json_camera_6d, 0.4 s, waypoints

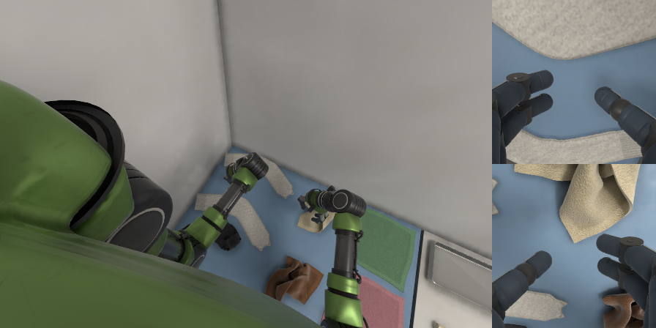R 252 189 851, 1 51 86, 71 60 -36, 39, tips 0 -29 145, 12 28 147, -12 28 147. L -35 96 936, 0 51 86, -91 -36 22, 36, tips 0 27 146, 12 -26 146, -12 -26 147. Base. Head 29 60. Camera 1757, 0 -50 -86
{"right": {"position": [0.252, 0.189, 0.851], "rotation": [0.703, -0.615, 0.357, 0.711, 0.604, -0.360], "gripper": 0.039, "thumb": [0.000, -0.029, 0.145], "index": [0.012, 0.028, 0.147], "middle": [-0.012, 0.028, 0.147]}, "left": {"position": [-0.035, 0.096, 0.936], "rotation": [-0.418, 0.784, -0.459, -0.908, -0.358, 0.215], "gripper": 0.036, "thumb": [0.000, 0.027, 0.146], "index": [0.012, -0.026, 0.146], "middle": [-0.012, -0.026, 0.147]}, "base": [0.000, 0.000, 0.000], "head": [0.501, 1.043]}

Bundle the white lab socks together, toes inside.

{"right": {"position": [0.199, 0.119, 0.918], "rotation": [0.771, -0.552, 0.317, 0.637, 0.667, -0.387], "gripper": 0.026, "thumb": [0.000, -0.023, 0.144], "index": [0.012, 0.023, 0.146], "middle": [-0.012, 0.023, 0.146]}, "left": {"position": [-0.037, 0.003, 1.001], "rotation": [-0.227, 0.842, -0.490, -0.974, -0.198, 0.112], "gripper": 0.036, "thumb": [0.000, 0.027, 0.145], "index": [0.012, -0.027, 0.147], "middle": [-0.012, -0.027, 0.147]}, "base": [0.000, 0.000, 0.000], "head": [0.501, 1.043]}
